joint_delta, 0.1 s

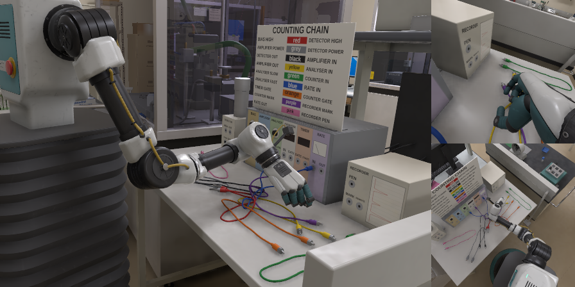R joints 11 21 84 -22 -85 113, 451 -499 838, 37 -13 -92, -30 -95 2, 16, tips 17 25 106, 17 69 108, 6 43 74, -10 40 66, -21 39 59. Torso joints 380. Base. Camera -395 -961 1266, 70 66 -27, 69 -72 3

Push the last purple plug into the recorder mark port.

R492483492454509605501t500500500i500500500m500500500r500500500l500500500 B500500500
